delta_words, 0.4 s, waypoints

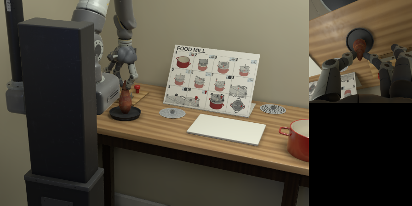R -120 635 1853, -1 100 1, -74 -1 67, 16, tips 0 -23 176, 30 95 176, 0 17 178, -30 95 176. Base. Camera 791, 1 36 93, 100 -2 0

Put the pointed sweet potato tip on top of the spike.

R down 4 tipaway 0 close 15t500508498i500500500m500490496r500500500
